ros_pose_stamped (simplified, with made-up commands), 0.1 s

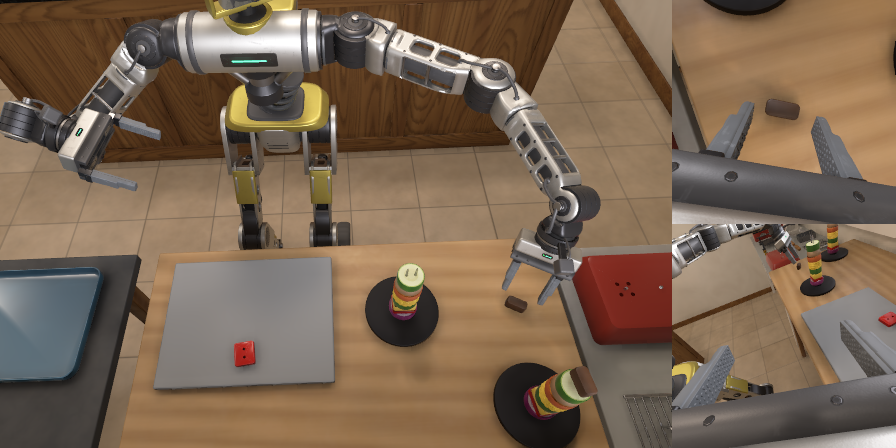R 356 -175 1124, 12 93 -34, 99 -14 -4, 110. L 528 559 915, 38 -19 -91, -44 -90 0, 60. Camera 881 213 1732, -53 -3 -85, -2 100 -3
right_pose: {position: {x: 0.3561, y: -0.1754, z: 1.1238}, orientation: {x: -0.627, y: -0.525, z: -0.423, w: 0.390}}
right_gripper: {position: 0.1100}
left_pose: {position: {x: 0.5279, y: 0.5591, z: 0.9145}, orientation: {x: 0.951, y: -0.222, z: 0.210, w: 0.049}}
left_gripper: {position: 0.0603}

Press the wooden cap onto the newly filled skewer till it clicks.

right_pose: {position: {x: 0.3561, y: -0.1754, z: 1.1238}, orientation: {x: -0.626, y: -0.526, z: -0.423, w: 0.390}}
left_pose: {position: {x: 0.5345, y: 0.5552, z: 0.9002}, orientation: {x: 0.951, y: -0.222, z: 0.210, w: 0.049}}
left_gripper: {position: 0.0556}
